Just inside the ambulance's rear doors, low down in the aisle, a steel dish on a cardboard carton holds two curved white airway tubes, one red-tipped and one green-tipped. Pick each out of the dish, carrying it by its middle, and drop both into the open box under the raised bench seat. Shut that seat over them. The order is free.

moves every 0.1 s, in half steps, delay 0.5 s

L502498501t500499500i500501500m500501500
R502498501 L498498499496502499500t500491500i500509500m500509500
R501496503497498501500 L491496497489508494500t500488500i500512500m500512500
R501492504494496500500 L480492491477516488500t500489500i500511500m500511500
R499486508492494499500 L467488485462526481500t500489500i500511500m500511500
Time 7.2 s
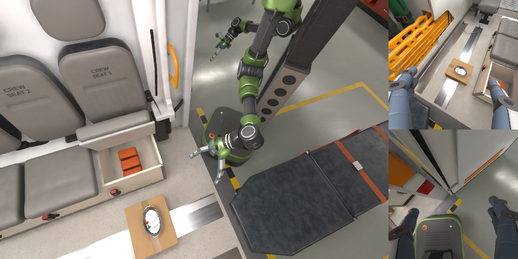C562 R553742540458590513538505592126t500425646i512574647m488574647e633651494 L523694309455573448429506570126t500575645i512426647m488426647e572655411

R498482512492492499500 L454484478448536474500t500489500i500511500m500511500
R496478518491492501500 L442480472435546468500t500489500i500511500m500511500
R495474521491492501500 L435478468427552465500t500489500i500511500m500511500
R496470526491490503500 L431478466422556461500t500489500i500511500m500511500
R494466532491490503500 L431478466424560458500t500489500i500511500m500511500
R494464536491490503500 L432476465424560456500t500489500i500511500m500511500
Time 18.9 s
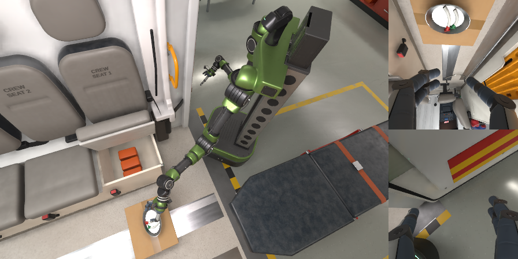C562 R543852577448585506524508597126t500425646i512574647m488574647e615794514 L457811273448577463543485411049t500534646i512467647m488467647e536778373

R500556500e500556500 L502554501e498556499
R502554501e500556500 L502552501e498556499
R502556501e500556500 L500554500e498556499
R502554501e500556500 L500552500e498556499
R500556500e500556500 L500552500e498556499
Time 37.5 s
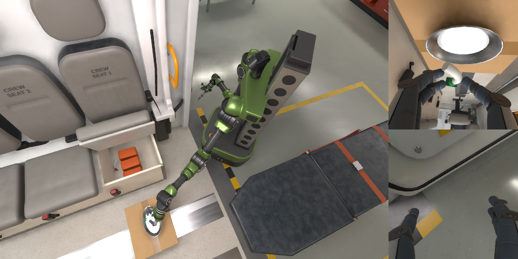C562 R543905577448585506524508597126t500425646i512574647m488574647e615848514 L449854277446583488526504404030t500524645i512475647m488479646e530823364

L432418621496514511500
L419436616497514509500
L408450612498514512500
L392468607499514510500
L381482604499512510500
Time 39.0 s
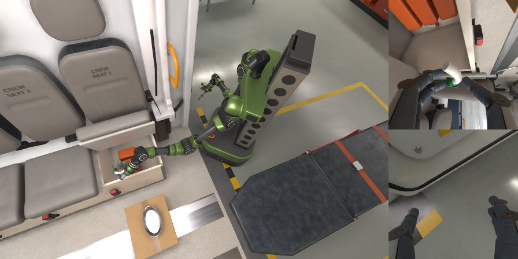C562 R543905577448585506524508597126t500425646i512574647m488574647e615848514 L391828344428569502498501400030t500524645i512475647m488479646e508818389

L467598510499500502500
L475584506
L481562506
L488542504
L494522504
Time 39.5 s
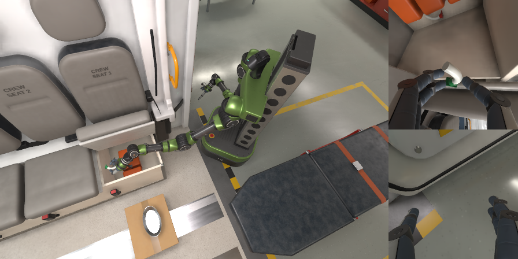C562 R543905577448585506524508597126t500425646i512574647m488574647e615848514 L376844352426568503496500400030t500525645i512475647m488479646e500812392

L499510502
hold
hold
hold
hold
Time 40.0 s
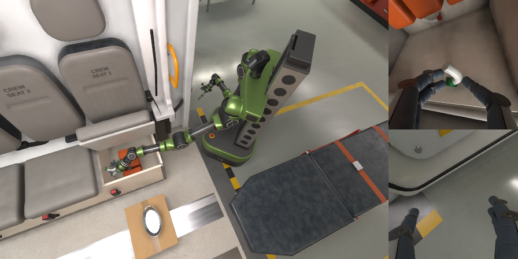C562 R543905577448585506524508597126t500425646i512574647m488574647e615848514 L372858353426567503496500400030t500525645i512475647m488479646e496805392

hold
L502494501
hold
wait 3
Lt500495499i500507498m500502500
Lt500501500i500501500m500501500
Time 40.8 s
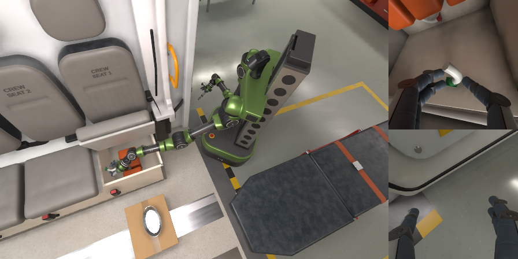C562 R543905577448585506524508597126t500425646i512574647m488574647e615848514 L372858353426567503496500400030t500525645i512475647m488479646e496805392

Lt500501500i500498500m500498500
Lt500503500i500497500m500497500
Lt500503500i500496500m500495500
Lt500508500i500493500m500489500
Lt500516500i500486499m500482500
Lt500522500i500479499m500476500
Lt500526500i500475499m500473500
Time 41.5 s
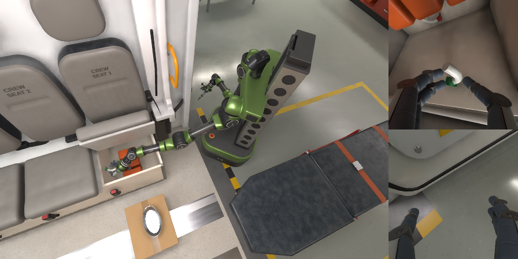C562 R543905577448585506524508597126t500425646i512574647m488574647e615848514 L372858353426567503496500400034t500527645i512473647m488478646e496805392

Lt500525500i500476500m500472500
Lt500521501i500481501m500476500
Lt500514500i500486500
Li500491499
hold
